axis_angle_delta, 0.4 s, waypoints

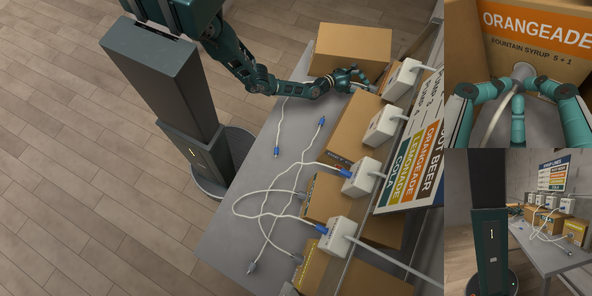R 432 -502 67, 36 -88 -31, -88 -22 -42, 19, tips 0 -18 152, 15 9 153, -15 9 152. Base. Camera -336 -365 1028, 23 26 -94, 50 -86 -11

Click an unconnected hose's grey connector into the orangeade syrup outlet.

position: -0.1 -0.9 0.1; rotation: 0.79 -0.17 -0.59 0.9; gripper: 1.8; thumb: 0.0 0.1 0.0; index: 0.1 0.0 0.0; middle: 0.1 0.0 0.0
base: 0.0 0.0 0.0
